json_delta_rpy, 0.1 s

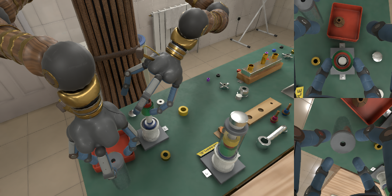R 859 -142 172, 0 1 -100, 6 100 1, 68, tips 0 -44 178, 44 0 179, 0 44 179, -44 0 179. L 722 -5 194, 11 -65 -75, -60 -64 47, 92, tips 0 70 179, 69 0 179, 1 -42 180, -40 1 180. Base. Camera 1146 -83 601, -73 16 -67, 30 95 -10

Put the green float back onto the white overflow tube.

{"left": {"position": {"x": -0.1, "y": -0.2, "z": -11.2}, "grip": 0.40}}
